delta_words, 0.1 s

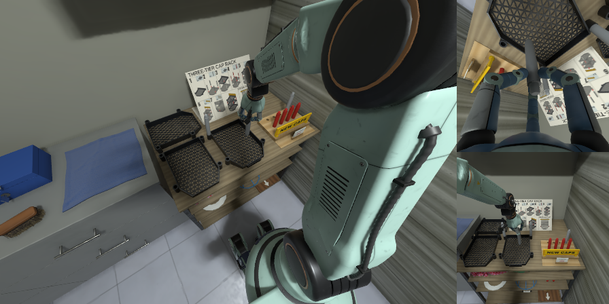R 95 468 521, 1 95 32, -68 -23 70, 18, tips 0 -17 146, 15 9 147, -14 8 146. Base. Camera 691, 0 82 57, 100 0 0

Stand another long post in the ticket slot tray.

R left 35 up 1 near 43 ccw 2 close 15t500510496i489492494m509495495
